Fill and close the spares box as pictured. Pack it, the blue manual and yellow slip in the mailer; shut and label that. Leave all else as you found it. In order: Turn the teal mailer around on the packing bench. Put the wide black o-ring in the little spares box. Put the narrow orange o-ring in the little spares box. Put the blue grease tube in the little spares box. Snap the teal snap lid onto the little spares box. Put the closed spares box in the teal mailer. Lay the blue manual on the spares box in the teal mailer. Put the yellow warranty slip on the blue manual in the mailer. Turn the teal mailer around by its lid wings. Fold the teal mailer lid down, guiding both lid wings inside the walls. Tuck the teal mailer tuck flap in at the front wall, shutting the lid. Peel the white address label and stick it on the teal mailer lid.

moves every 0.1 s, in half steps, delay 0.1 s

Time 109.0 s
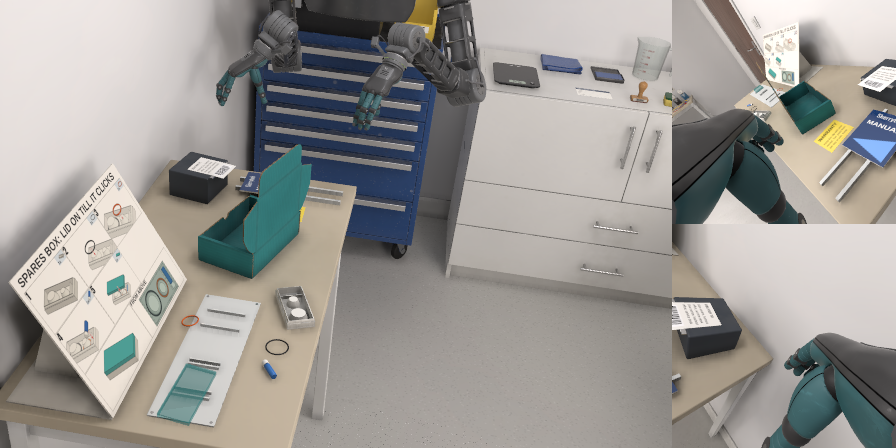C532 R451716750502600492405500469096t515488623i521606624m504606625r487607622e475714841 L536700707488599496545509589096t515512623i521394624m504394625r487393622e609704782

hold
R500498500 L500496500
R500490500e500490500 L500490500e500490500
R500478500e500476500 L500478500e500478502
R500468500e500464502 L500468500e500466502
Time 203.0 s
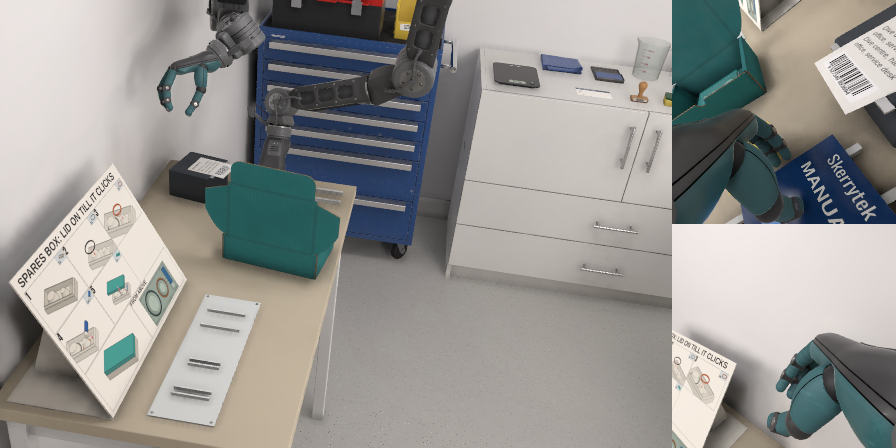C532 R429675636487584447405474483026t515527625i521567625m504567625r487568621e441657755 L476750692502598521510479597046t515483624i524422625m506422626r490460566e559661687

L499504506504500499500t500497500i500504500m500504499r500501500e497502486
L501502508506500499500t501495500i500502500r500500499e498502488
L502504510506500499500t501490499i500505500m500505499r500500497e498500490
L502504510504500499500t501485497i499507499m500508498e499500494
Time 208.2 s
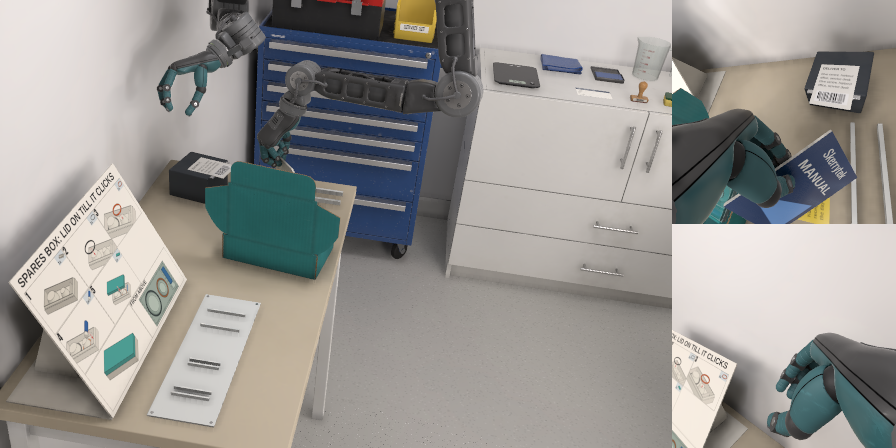C532 R429675636487584447405474483026t515527625i521567625m504567625r487568621e441657755 L484717671525594524584467542000t516458622i523443625m505444624r490457556e580657648

L506486477493536507500e511482459
L504486479493536507500e507480462
L505486481493536505500e505480462
L507488480492536503500
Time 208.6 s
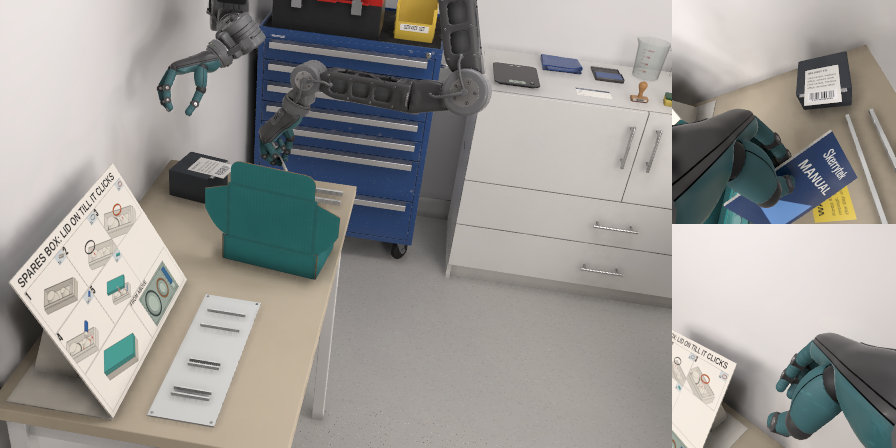C532 R429674636487584447405474483026t515527625i521567625m504567625r487568621e441657755 L485714666525596512594473519000t516458622i523443625m505444624r490457556e583653639

L507488480492536503500
L505490483492536503500
L505492483492536503500
L505492483492536503500
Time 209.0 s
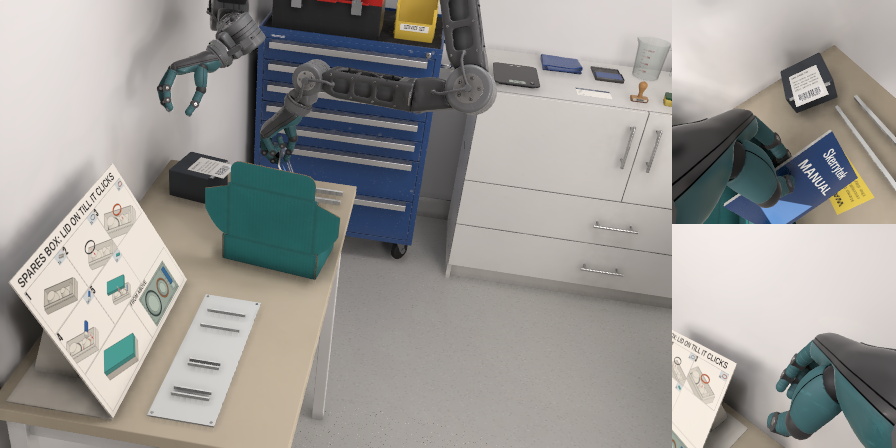C532 R429675636487584447405474483026t515527625i521567625m504567625r487568621e441657755 L486712662524597499597476494000t516458622i523443625m505444624r490457556e583649631

L505492483492536501500
L503492483492536499500
L503494483492536499500
L503494483492536499500
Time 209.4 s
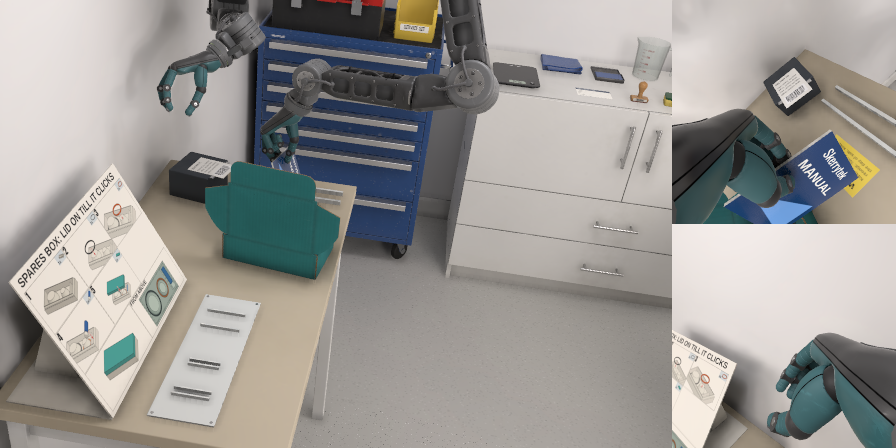C532 R429675636487584447405474483026t515527625i521567625m504567625r487568621e441657755 L487711658521597487592476470000t516458622i523443625m505444624r490457556e583645625

L505496485491536498500
L503496485491536498500
L503498485491536496500
L503498483491536496500
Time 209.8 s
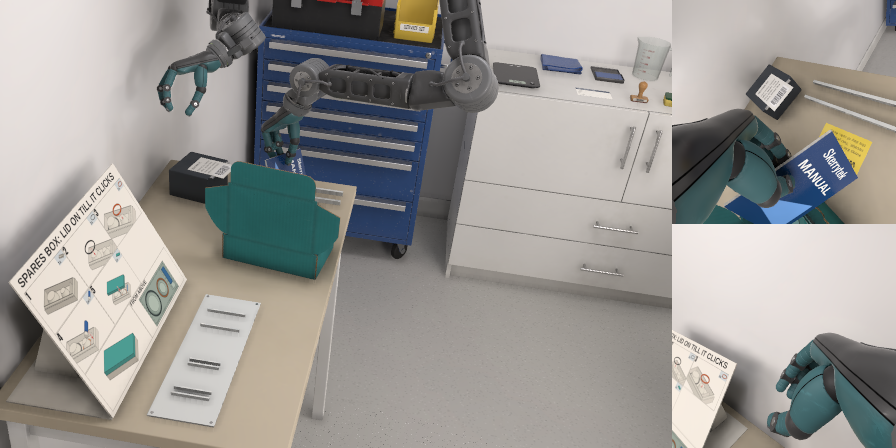C532 R429675636487584447405474483026t515527625i521567625m504567625r487568621e441657755 L488710654517595475581472448000t516458622i523443625m505444624r490457556e580641619

L503500483491536496500
L503500483489536496500
L503502485489536494500
L503502483488534492500
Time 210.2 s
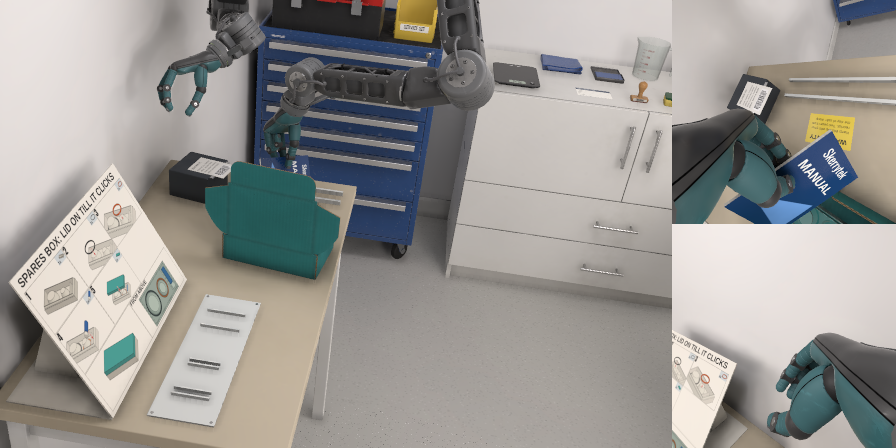C532 R429675636487584447405474483026t515527625i521567625m504567625r487568621e441657755 L488710650511593464563465430000t516458622i523443625m505444624r490457556e577638615

L503504483488534492500e474482478
L503504483490534492500t500489496i499505498m501504499
L503506483488534492500
L505506483488534492500
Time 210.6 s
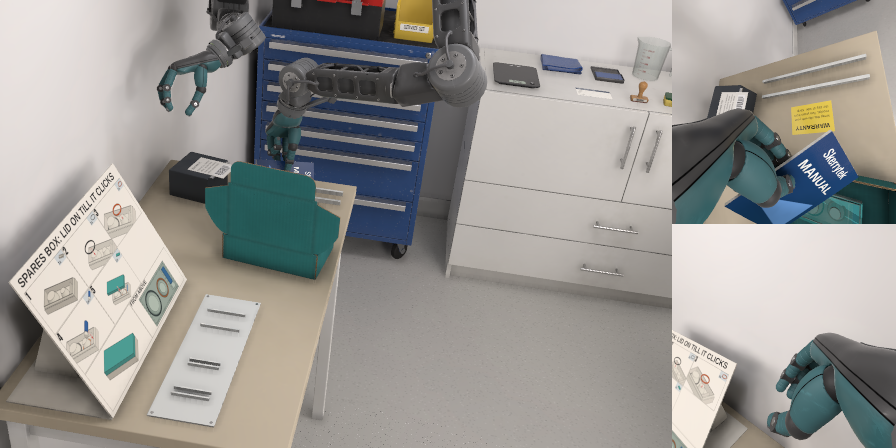C532 R429674636487584447405474483026t515527625i521567625m504567625r487568621e441657755 L489710646506589454541456420000t516458622i523443625m506444624r490457556e571634610

L503508483488534490500
L503510481486534490500t500488496m499506498
L505512483486534490500
L505512481486534490500
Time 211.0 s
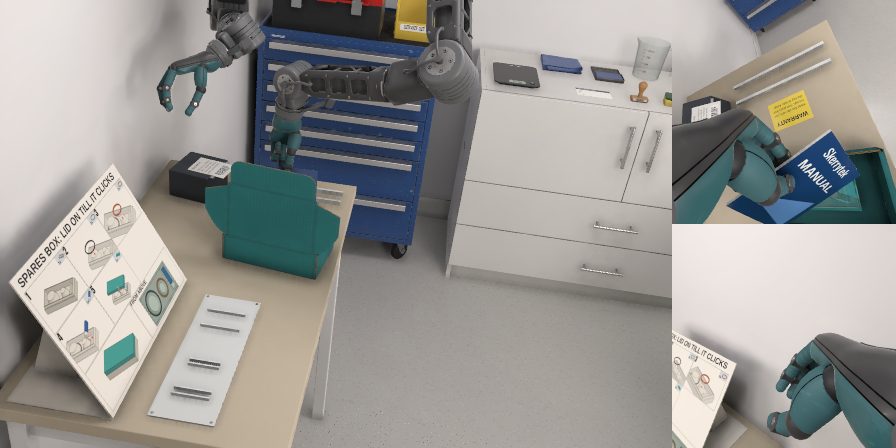C532 R429675636487584447405474483026t515527625i521567625m504567625r487568621e441657755 L490712642498583445516446418000t516458622i523443625m506444625r490457556e566632608

L504514479486534490500t500488495i499507498m500507497
L505516481486534490500
L507520480484532491500
L504522479484530493500
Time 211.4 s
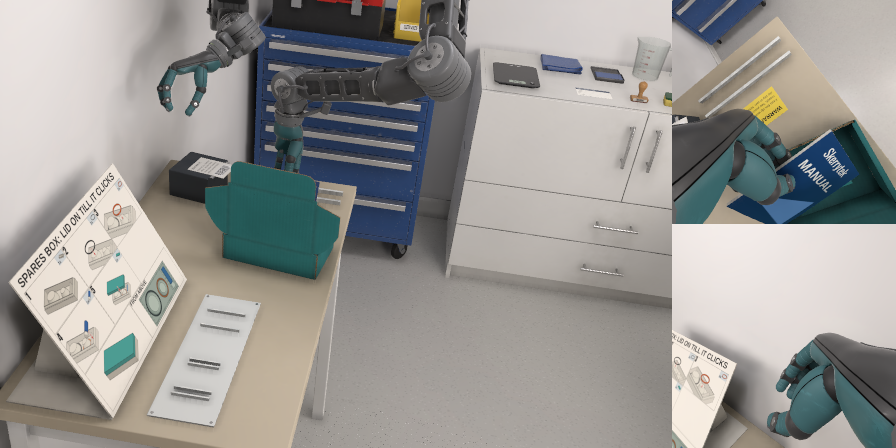C532 R429675636487584447405474483026t515527625i521567625m504567625r487568621e441657755 L490715637489578438491437423000t516458623i523443625m507444625r490457556e561630607

L502514487491520496500
L501504496
hold
hold
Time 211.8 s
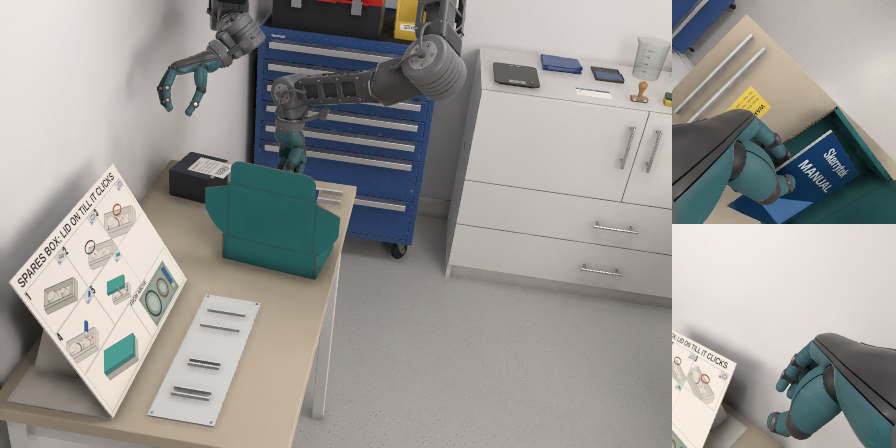C532 R429675636487584447405474483026t515527625i521567625m504567625r487568621e441657755 L491718635483574435481433428000t516458623i523443625m507444625r490457556e559630606

L502528500
L502556502
L503562504500502500500
L500552500t500487494i499506498m499507497
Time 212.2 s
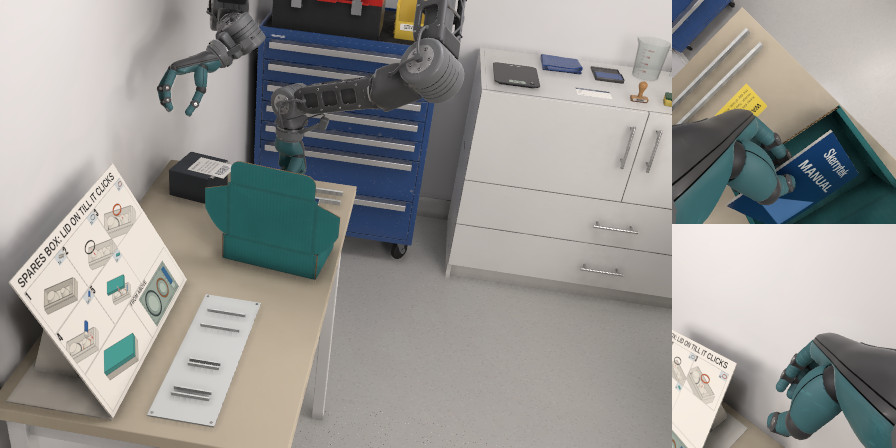C532 R429675636487584447405474483026t515527625i521567625m504567625r487568621e441657755 L491725635484574435481433428000t516458623i523443625m507444625r490457556e558632608

L498542490504500501500
L497534484508500499500
L496532478508500499500
L494530477508500499500t500490496i499504499m499505498
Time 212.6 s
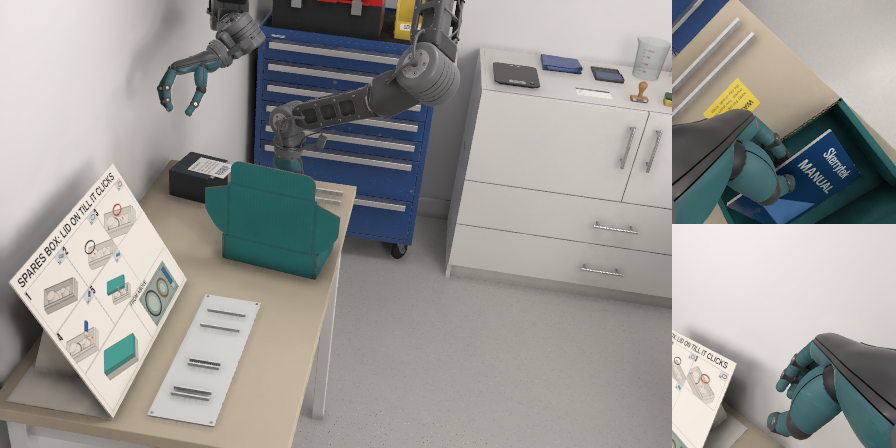C532 R429675636487584447405474483026t515527625i521567625m504567625r487568621e441657755 L490734633484577438480436426000t516458622i524443625m507444625r490457556e557635611

L497518484506500499500t500497499i500501500m500502499
L499506494t500501500i500499500m500499500
Lt500502500i500498500m500498500
L502504500
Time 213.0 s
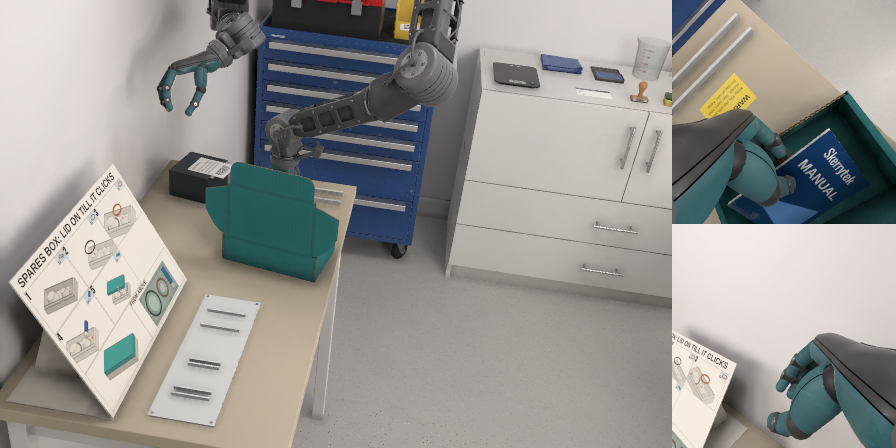C532 R429675636487584447405474483026t515527625i521567625m504567625r487568621e441657755 L489737630484579441480439424001t516460623i524442625m507444625r490457556e556635611

Li500499500
L502504500502500500500t500500499m500497500
L503502506509500496500m500496500
L504500511519500492500t500501500i500499500m500494500
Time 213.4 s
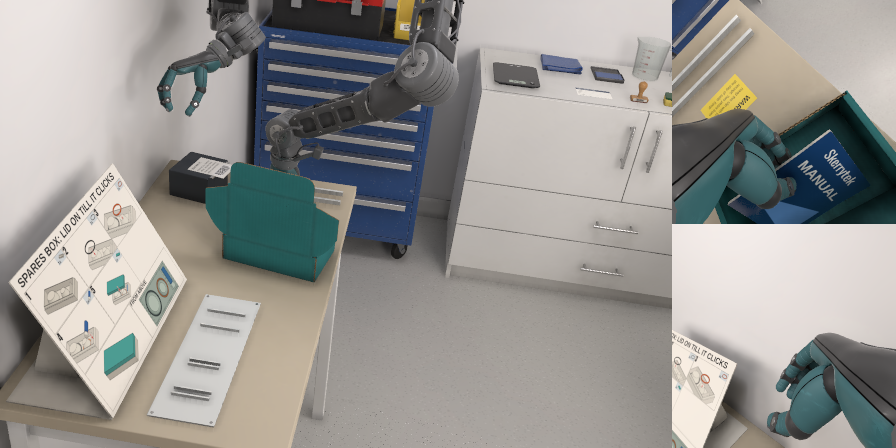C532 R429675636487584447405474483026t515527625i521567625m504567625r487568621e441657755 L490738630484580443479440422004t516461622i524441625m507443625r490457556e556635611

L504498513525500493500m501495500
L504494511525500493500t500502501i500498500m501495500
L504496511525500493500m500498500
L502494510525500493500t500501500
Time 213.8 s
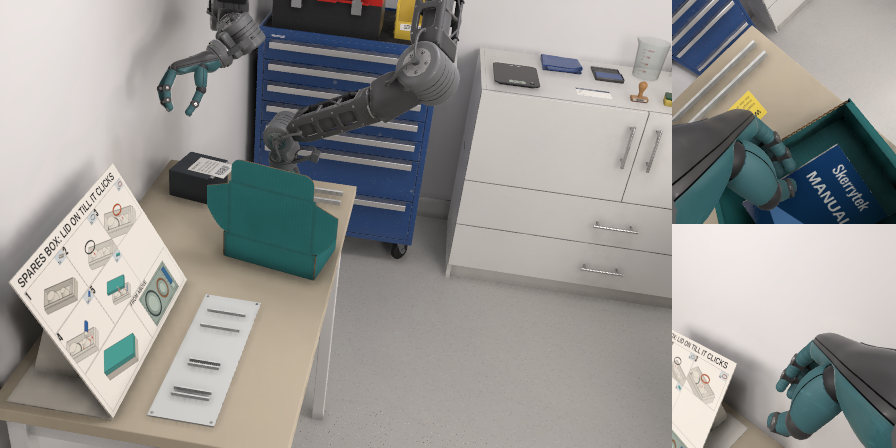C532 R429675636487584447405474483026t515527625i521567625m504567625r487568621e441657755 L491737634489590458476456413009t516462623i524440625m507437624r490457556e557634610

L500486498515500495500t500501500m500500501
L494480481
L490492467494500501500t500503501i500499500m500501500r500502504e494486489
L491510463489500504500t500504501m499500500r500503506
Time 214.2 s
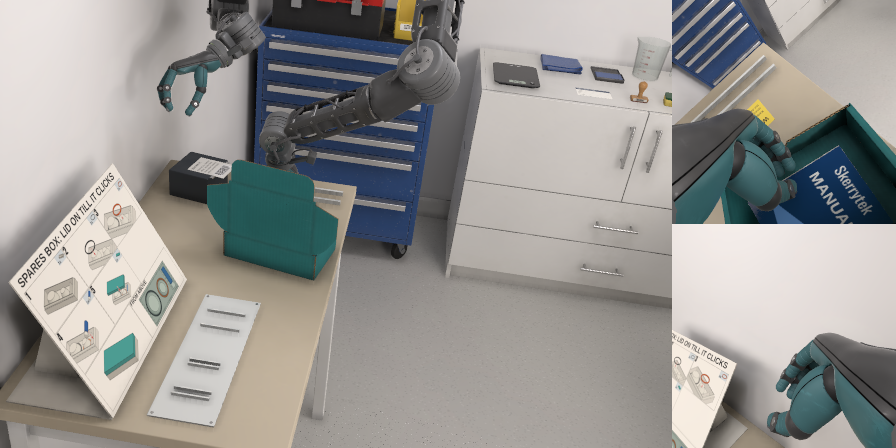C532 R429675636487584447405474483026t515527625i521567625m504567625r487568621e441657755 L490734632491594466475465410010t516463623i524439625m507437625r490457556e557633609

L492520469487500504500t500504501r500503507
L494524477488500502500t499503501r500501506
L496526489
L499528496
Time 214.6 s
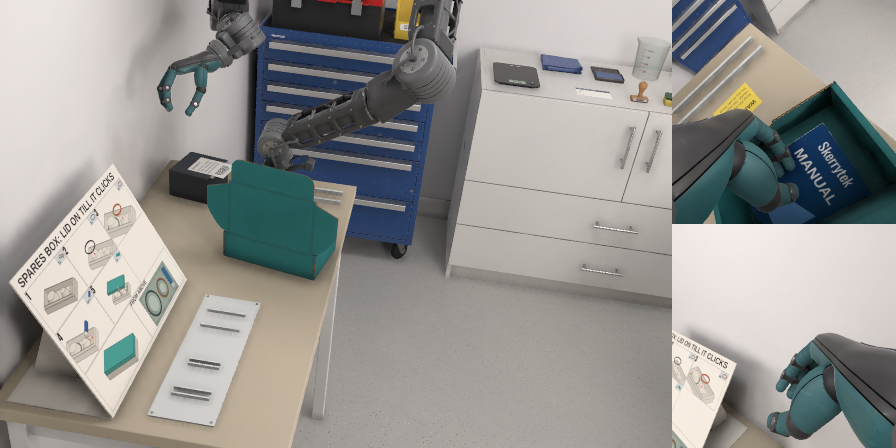C532 R429675636487584447405474483026t515527625i521567625m504567625r487568621e441657755 L488739625489590458476457413015t515468624i524438625m506437625r490460564e555633609

L502530500
L500524500
L500498498i500499500
L499468494
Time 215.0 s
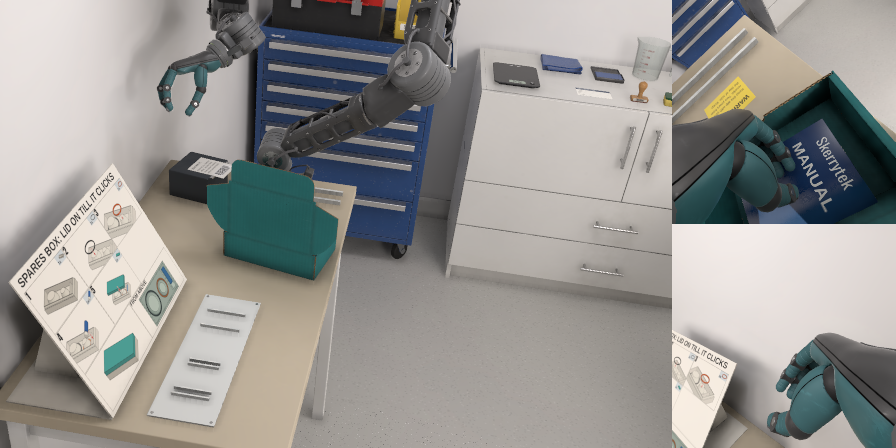C532 R429675636487584447405474483026t515527625i521567625m504567625r487568621e441657755 L488744625489590458476457413015t515468625i523439625m506438625r490460565e553636612

L499454492
L499454494
L497454496t500501500r500500501
L497456496
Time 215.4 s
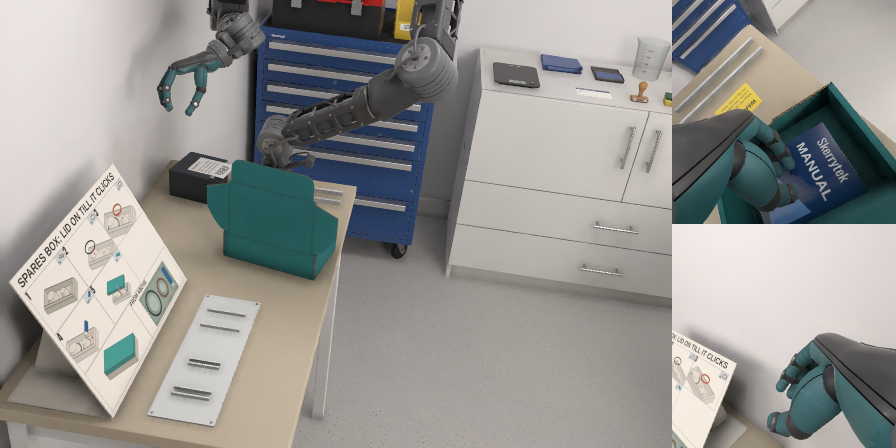C532 R429675636487584447405474483026t515527625i521567625m504567625r487568621e441657755 L488735624489590458476456413016t515469625i524437625m506437625r490460565e556632608

L500472498
hold
hold
hold
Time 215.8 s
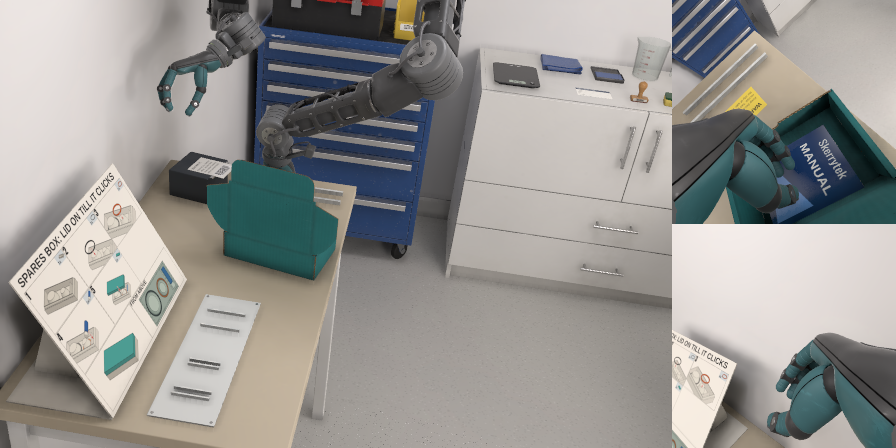C532 R429675636487584447405474483026t515527625i521567625m504567625r487568621e441657755 L488730624489590458476456413017t515469625i524437625m506437625r490460566e557629606

L503500506504490511500t500506500i500494500m500494500
L506500511510480523500t500507500i500493500m500493500
L511500514513478526500m500494500e559500499
L505500515513478526500e555500502
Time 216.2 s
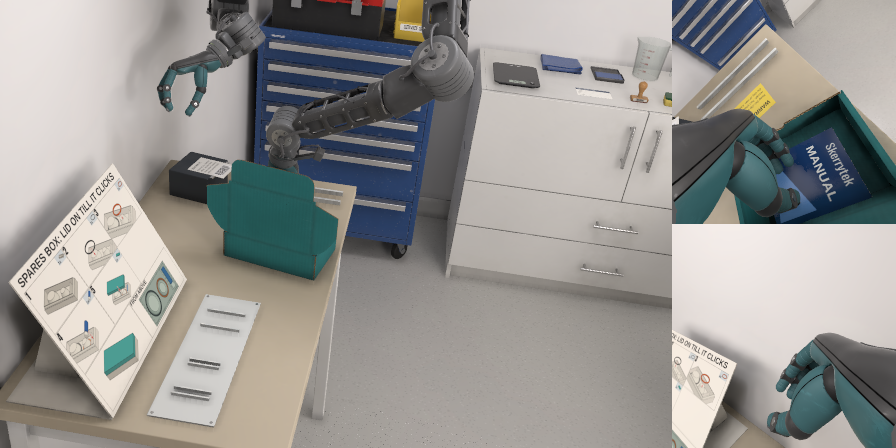C532 R430675636487584447405474483026t515527625i521567625m504567625r487568621e441657755 L489730626484591461489459409028t515475625i524432625m506432625r490460566e563630606

L505500517515476524500
L507500517515474524500
L505498515514472522500
L503498518514472520500
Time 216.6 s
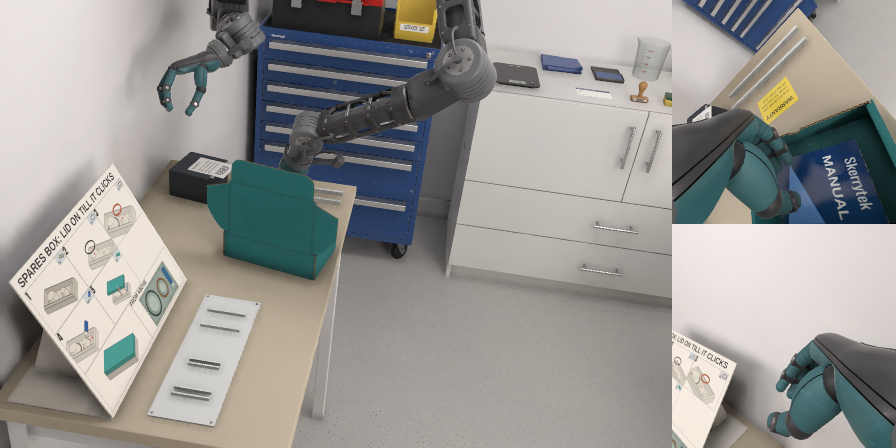C532 R429674636487584447405474483026t515527625i521567625m504567625r487568621e441657755 L490729629474590466513469406031t514476625i524430625m506430625r490460566e574630608

L503498518514472520500
L504498520513472518500
L502498520515470514500
L498500525514468512500
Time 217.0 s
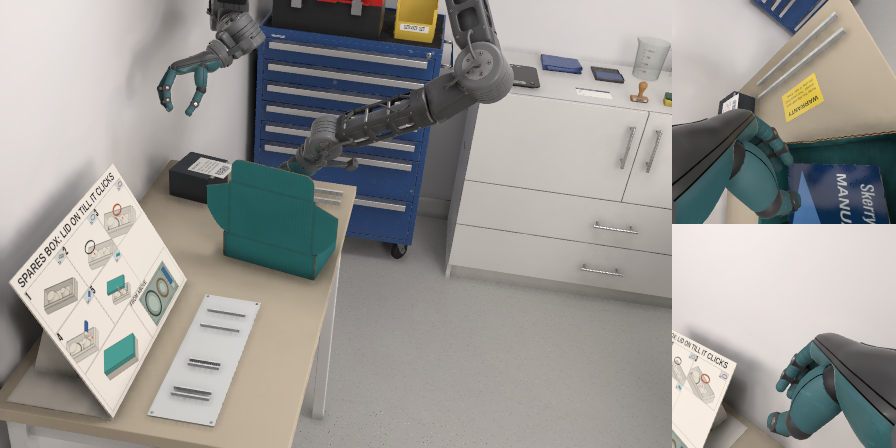C532 R429675636487584447405474483026t515527625i521567625m504567625r487568621e441657755 L490729633469590470537482409031t514476625i524430625m506430625r490460566e584632611

L498500525512468512500
L499500527512468510500
L495500529511466506500
L492500534511464504500
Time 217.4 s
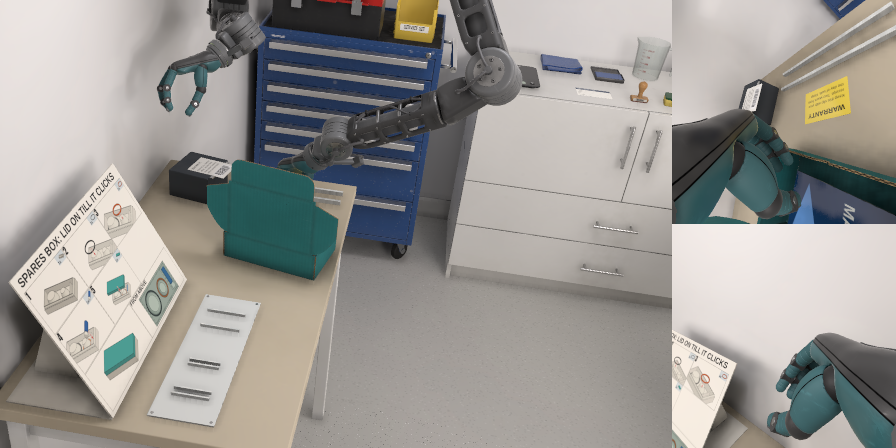C532 R429675636487584447405474483026t515527625i521567625m504567625r487568621e441657755 L489729639470591471559494419031t514476625i524430625m506430625r490460566e591636618

L491502538511464502500
L489504541510466498500
L486506545509466494500
L482508548506466491500
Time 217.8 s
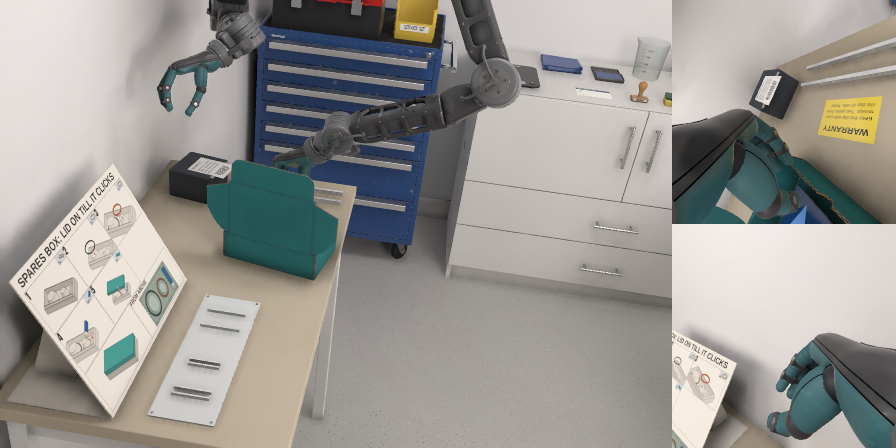C532 R429675636487584447405474483026t515527625i521567625m504567625r487568621e441657755 L488729647478593472578500437031t514476625i524430625m506430625r490460566e596644631

L481510552506466487500
L479512553507468484500
L477514553509470480500
L475516551508470478500
